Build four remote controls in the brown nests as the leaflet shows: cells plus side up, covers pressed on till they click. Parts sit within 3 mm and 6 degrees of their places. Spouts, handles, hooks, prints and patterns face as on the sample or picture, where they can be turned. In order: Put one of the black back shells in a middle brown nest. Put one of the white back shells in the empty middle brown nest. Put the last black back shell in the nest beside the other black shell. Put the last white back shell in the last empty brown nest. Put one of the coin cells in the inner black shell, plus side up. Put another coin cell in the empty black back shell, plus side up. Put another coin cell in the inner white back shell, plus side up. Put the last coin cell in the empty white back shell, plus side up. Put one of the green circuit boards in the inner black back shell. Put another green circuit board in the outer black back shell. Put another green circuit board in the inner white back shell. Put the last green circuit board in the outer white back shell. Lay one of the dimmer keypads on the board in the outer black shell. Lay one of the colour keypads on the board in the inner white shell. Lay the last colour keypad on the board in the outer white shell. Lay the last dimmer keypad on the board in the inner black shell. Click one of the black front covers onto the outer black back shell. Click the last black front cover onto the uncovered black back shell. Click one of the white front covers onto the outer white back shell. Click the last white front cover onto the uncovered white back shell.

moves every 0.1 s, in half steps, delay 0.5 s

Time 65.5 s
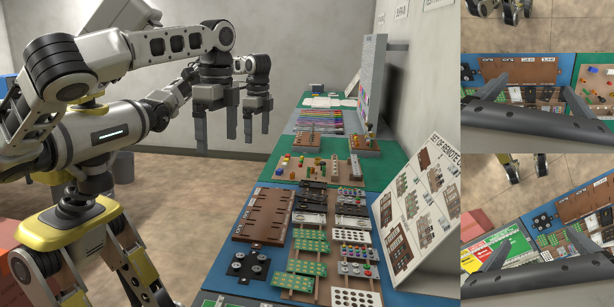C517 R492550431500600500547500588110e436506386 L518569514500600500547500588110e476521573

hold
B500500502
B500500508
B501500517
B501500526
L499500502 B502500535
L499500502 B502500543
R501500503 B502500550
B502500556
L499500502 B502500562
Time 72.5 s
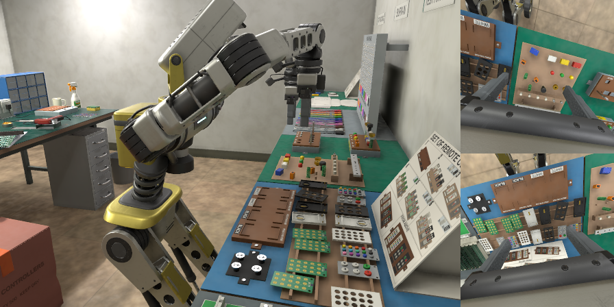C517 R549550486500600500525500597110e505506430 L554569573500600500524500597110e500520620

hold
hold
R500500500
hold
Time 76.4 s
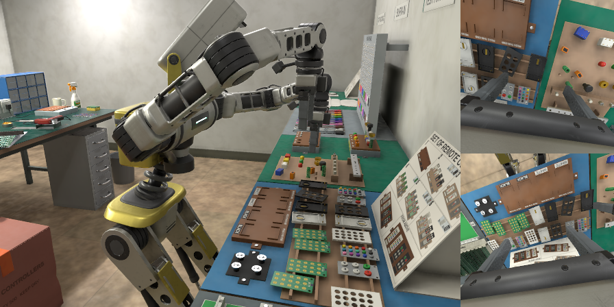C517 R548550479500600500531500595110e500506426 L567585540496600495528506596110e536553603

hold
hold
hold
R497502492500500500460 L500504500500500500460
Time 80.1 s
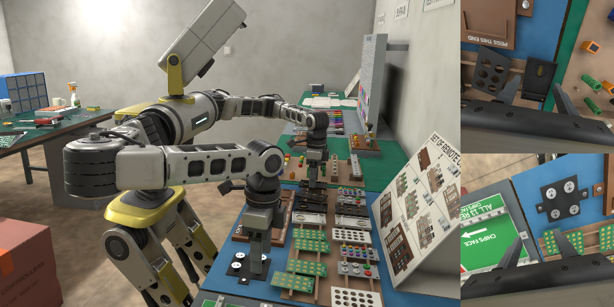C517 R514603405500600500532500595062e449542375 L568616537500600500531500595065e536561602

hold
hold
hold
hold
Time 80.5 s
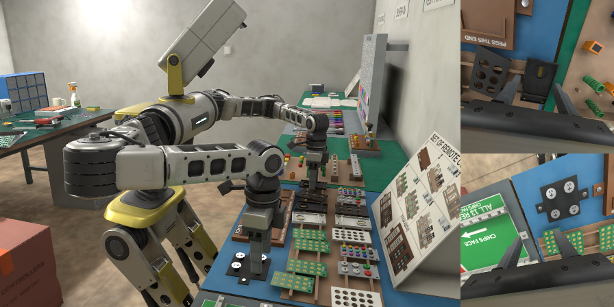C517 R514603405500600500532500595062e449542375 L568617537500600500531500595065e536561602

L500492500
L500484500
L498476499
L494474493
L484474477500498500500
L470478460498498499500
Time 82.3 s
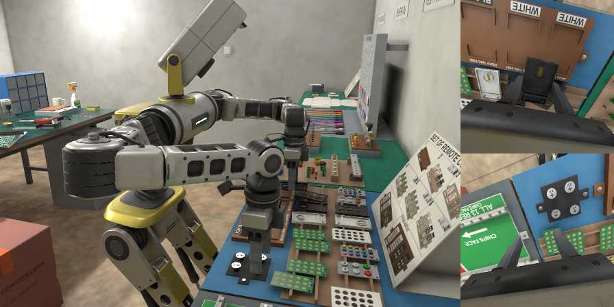C517 R514603405500600500532500595062e449542375 L544607507502600496528504596055e548561583

L461524450
L476520470497500501500
L489514486
L495508496498500499500
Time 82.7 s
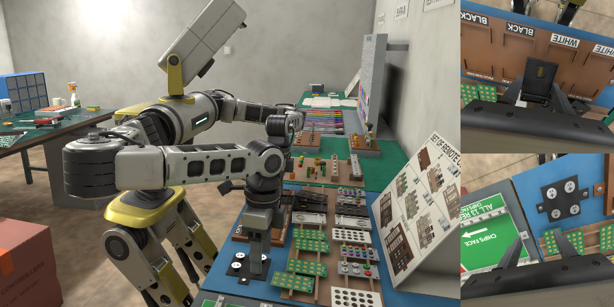C517 R514603405500600500532500595062e449542375 L531610490502600494525505597055e552564563

L500504500
hold
hold
hold
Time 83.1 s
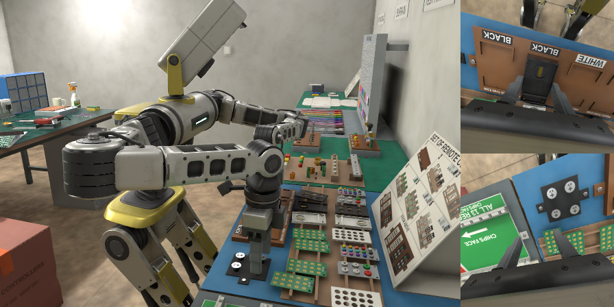C517 R514603405500600500532500595062e449542375 L523615480502600493525506597055e552567550

L500502500
L499504502501502503500
L498504505
L498504505
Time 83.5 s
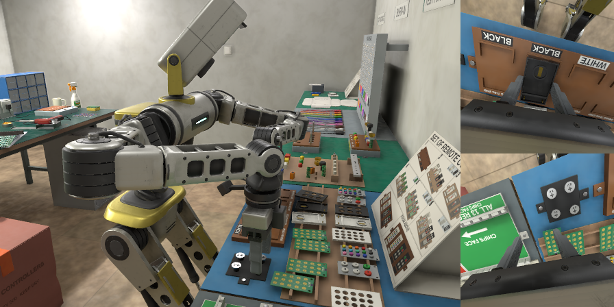C517 R514603405500600500532500595062e449542375 L523615480503600493525507597055e552568549

L497506503506500501500
L499508502512500503500
L500508500512500503500
L500504500508500501508
L501502498504500502500
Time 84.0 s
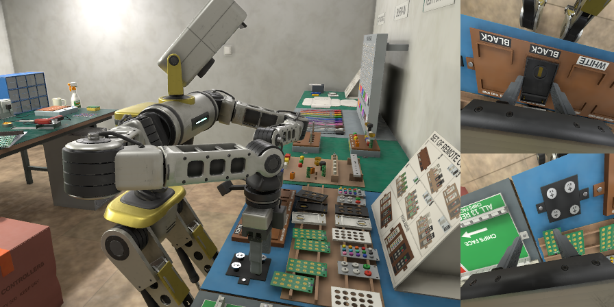C517 R514603405500600500532500595062e449542375 L523616481501600493526507596055e552568550

L501500498
L500494500500500500500
L500486500499500497500
L503480499
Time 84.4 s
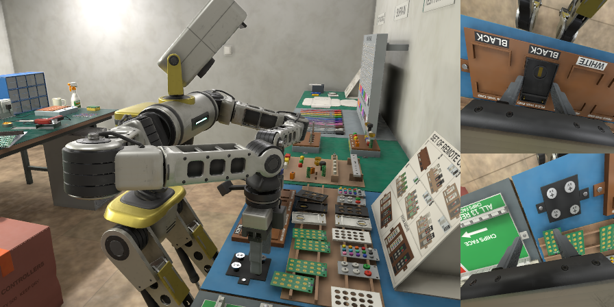C517 R514603405500600500532500595062e449542375 L523617481500600500525501597060e551569547

L510476498
L530478496500498500500
L553484494500494500500
L579492490500492500500
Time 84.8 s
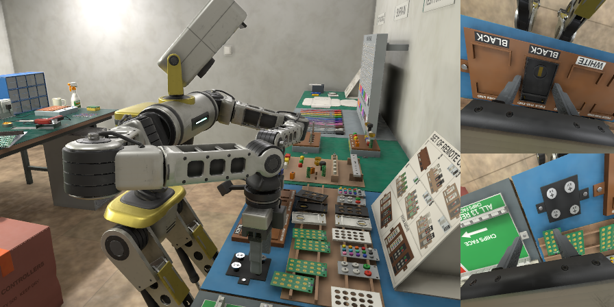C517 R514603405500600500532500595062e449542375 L523617481499600500526500597063e551568547

L596498487500492500500
L596506487500494500500
L585512488500494500500
L559512492
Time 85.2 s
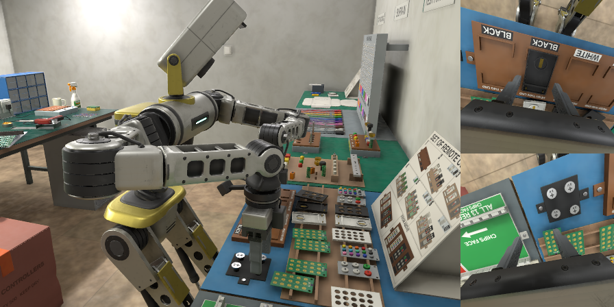C517 R514603405500600500532500595062e449542375 L527612480500600500524500597063e552566547

L530508496
L512502499
hold
hold
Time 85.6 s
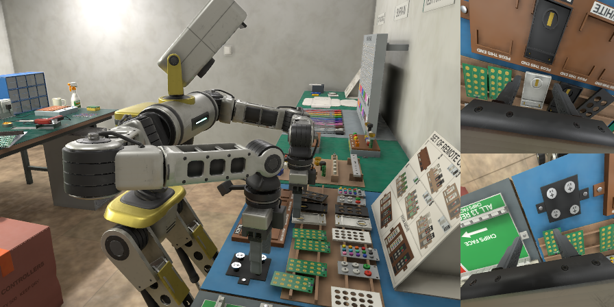C517 R514603405500600500532500595062e449542375 L546612477499600500519500598063e552564549

hold
L500506500
L500512500
L498516499
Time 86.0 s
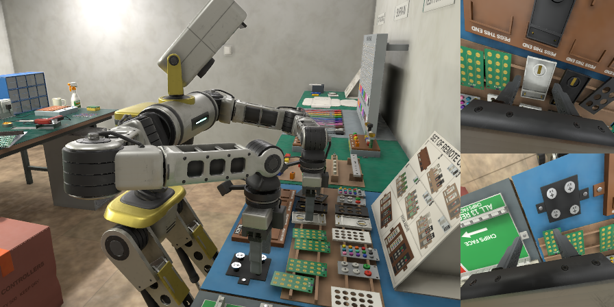C517 R514603405500600500532500595062e449542375 L553614476500600500518500598063e552564548

L498516499
L500512500
L500508500
hold
hold
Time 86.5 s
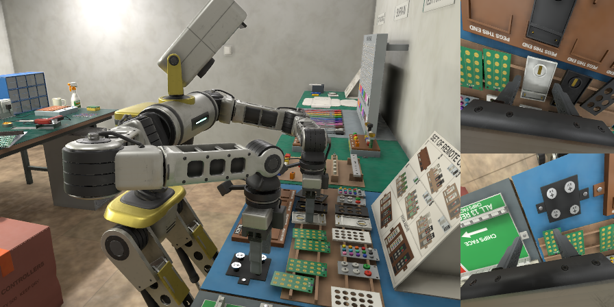C517 R514603405500600500532500595062e449542375 L553615476500600500518500598063e552565548

L500500500500498500490
hold
L500500500500500500500
hold
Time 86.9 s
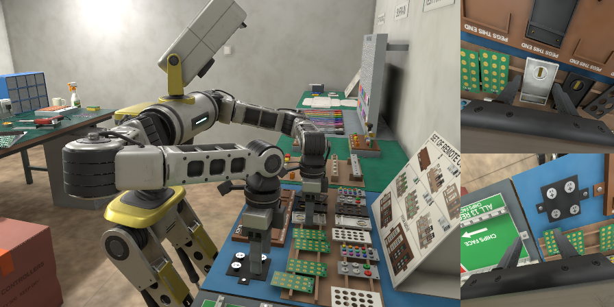C517 R514603405500600500532500595062e449542375 L552618476500600500518500598063e552566548

L500498500
L500492500
L500482500e504482502
L499476502e504482502
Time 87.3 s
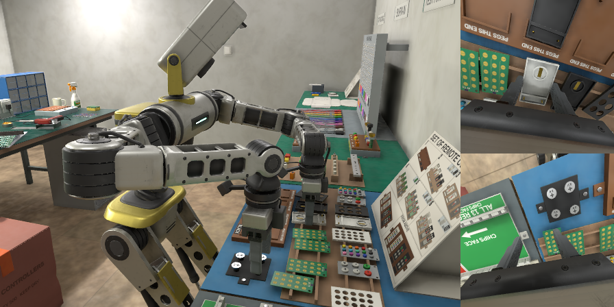C517 R514603405500600500532500595062e449542375 L552618476500600500517500598055e552566548

L495476506498500499500
L484478517496502498500
L472482529
L457486542496504498500
L447490553496504500500
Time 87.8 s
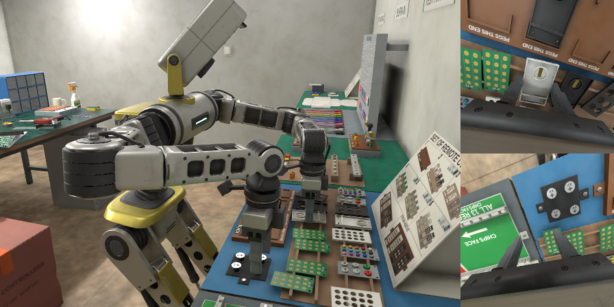C517 R514603405500600500532500595062e449542375 L552615476500600500518500598055e552565548

L441496561496506500500
L440504560496506498500
L443512558496504498500
L447518553496504498500
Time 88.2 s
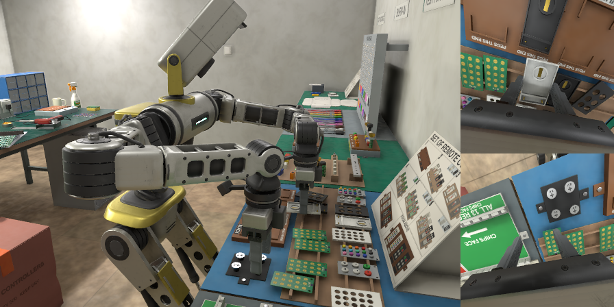C517 R514603405500600500532500595062e449542375 L548611481501600498519502598055e553563552

L460520539e492506538
L477520522499502502500
R500502500 L491514509
L498508504500500500500
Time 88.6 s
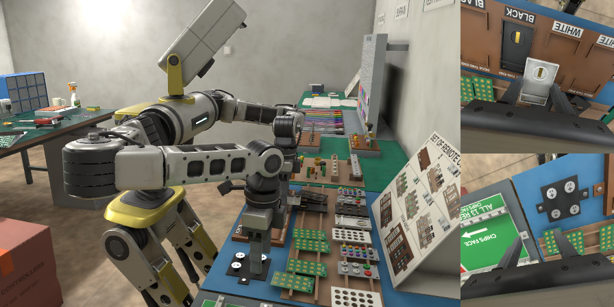C517 R514603405500600500532500595062e449542375 L536610493502600494523505597055e552565564

L499504502
hold
L500500500
hold
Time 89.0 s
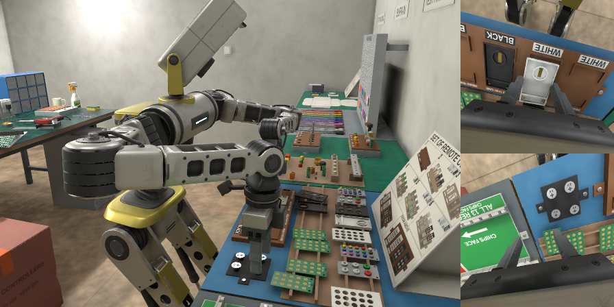C517 R514603405500600500532500595062e449542375 L528614501502600492525507597055e550567573

hold
L500502500
L497504501
L496506505
L496506505501500503500
L498506504505500502500
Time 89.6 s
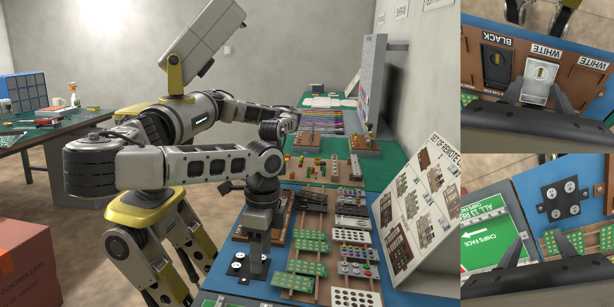C517 R514603405500600500532500595062e449542375 L528615501503600492524507597055e550567573

L499506502510500502500
L498506499512500503500
L501506498509500504508
hold
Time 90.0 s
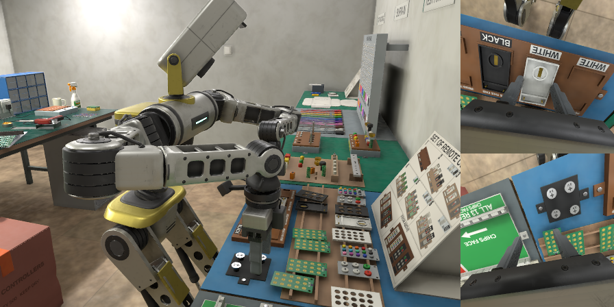C517 R514603405500600500532500595062e449542375 L528616501502600493524507597055e549568574

hold
hold
L500498500
L500492500
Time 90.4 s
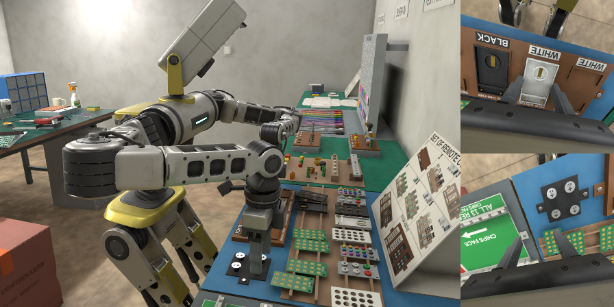C517 R514603405500600500532500595062e449542375 L528617501500600499525501597055e550568571

L500486500501500498500
L503480499
L508478497
L522480495
L537484491500502500500
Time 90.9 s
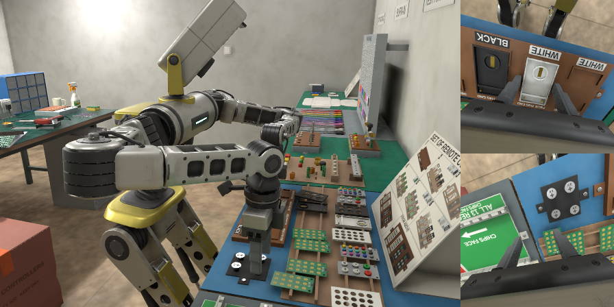C517 R514603405500600500532500595062e449542375 L528617501499600500525500597063e550568570

L556488488
L571492484
L579500481498502499500
L579508481
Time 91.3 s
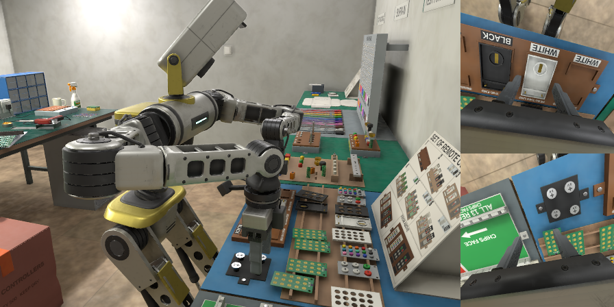C517 R514603405500600500532500595062e449542375 L529613501500600501525499597063e551566569

L574512483500502500500
L563512487
L542508490
L522506495
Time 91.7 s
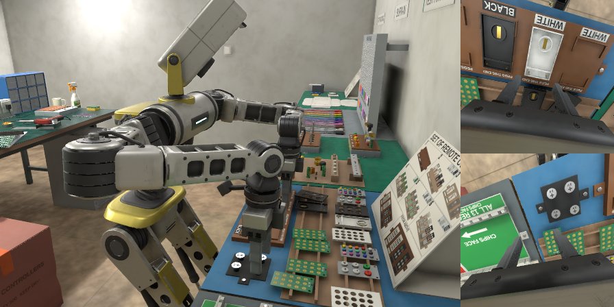C517 R514603405500600500532500595062e449542375 L542611498500600500525500597063e551564569

hold
hold
L500500500
hold
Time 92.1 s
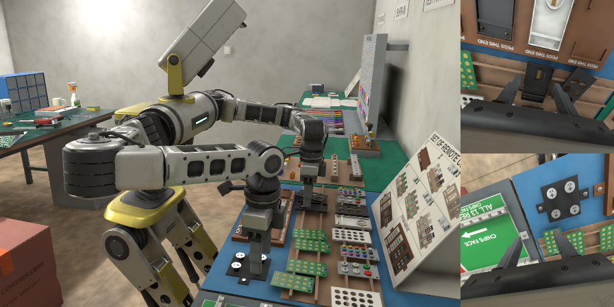C517 R514604405500600500532500595062e449542375 L557613495500600500527500596063e552564567

hold
L500506500500502500500
L500512500
L500516500
L500514500
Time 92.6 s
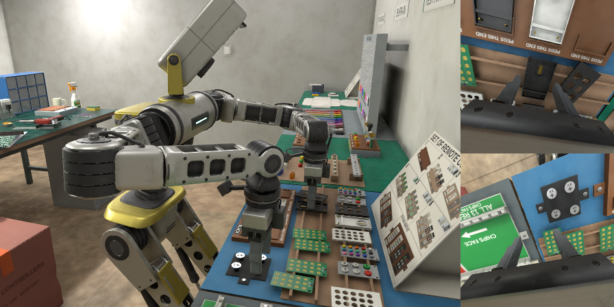C517 R514603405500600500532500595062e449542375 L558614494500600500527500596063e552564566

L500510500
L500506500
hold
hold
L500500500500500500490
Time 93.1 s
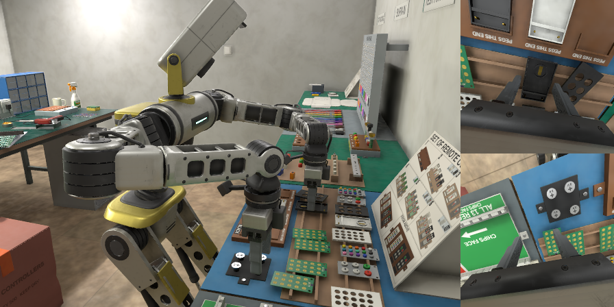C517 R514603405500600500532500595062e449542375 L558616494500600500528500596063e552565566

hold
hold
L500492500e503488499
L500484500
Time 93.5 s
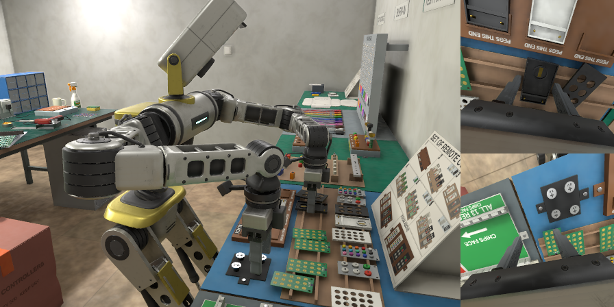C517 R514603405500600500532500595062e449542375 L558617494500600500528500596063e551566566

L499476497
L494474495498500499500
L478474481
L462478467498498499500
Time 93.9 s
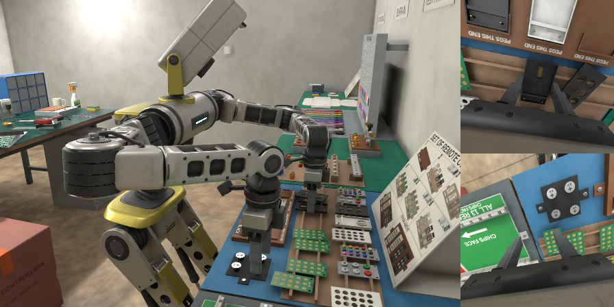C517 R514603405500600500532500595062e449542375 L558617494500600500528500596055e551566566

R500500500 L444482450496498498500
L431484438496498500500
L423488432496500500500
L421496431496498498500
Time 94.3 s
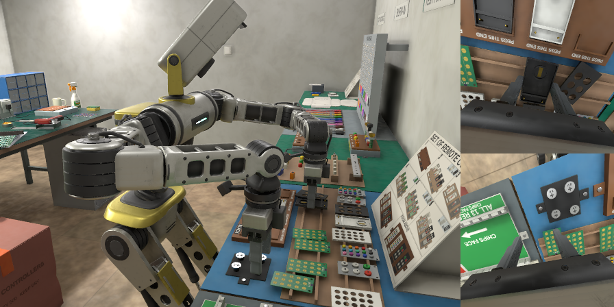C517 R514603405500600500532500595062e449542375 L558613494500600500528500596055e552563566

L420506431496498498500
L420512431496498500500e487508422
L424518435496500500500e482510424
L432522441496500498500e480510432
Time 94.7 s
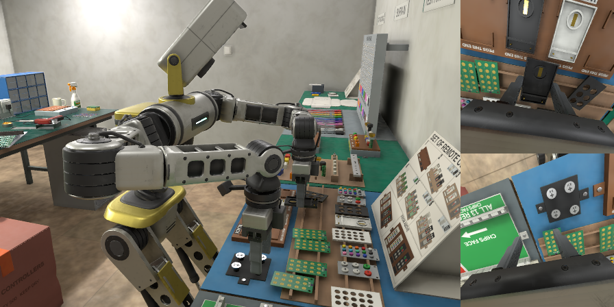C517 R514603405500600500532500595062e449542375 L547609484501600497526502596055e553563557

L450524455496498498500
L469520473
L486514487497500501500
L495508496
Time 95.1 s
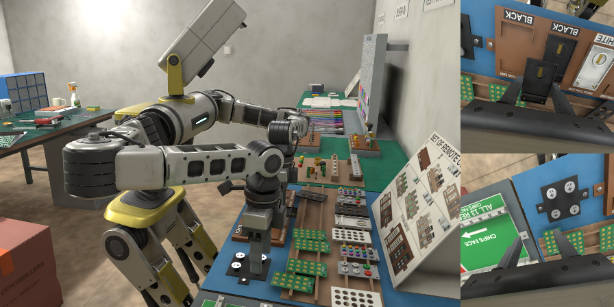C517 R514603405500600500532500595062e449542375 L529609469502600495525505597055e551564540

hold
hold
hold
L501502503
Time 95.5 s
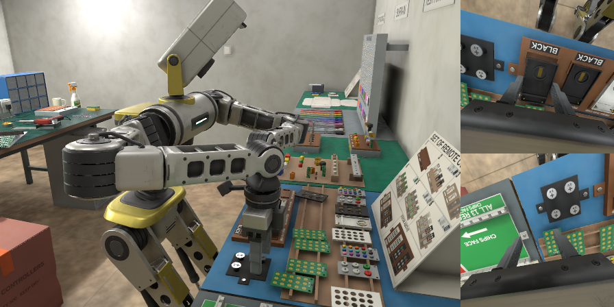C517 R514603405500600500532500595062e449542375 L518614460503600493524506597055e547566528

L500504504501500498500
L498506505
L496506505
L498508504505500502500
L500506500510500502500
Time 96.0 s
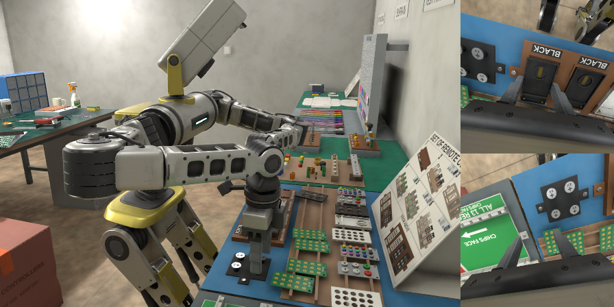C517 R514603405500600500532500595062e449542375 L518615459502600492525507597055e547567528

L500506500512500503500
L501506498508500501508
L501504498504500502500
hold
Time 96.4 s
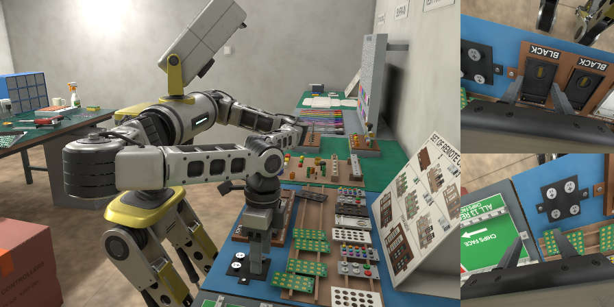C517 R514603405500600500532500595062e449542375 L517616460503600492525507597055e547568529

hold
L500498500
L500492500
L502486501502500501500
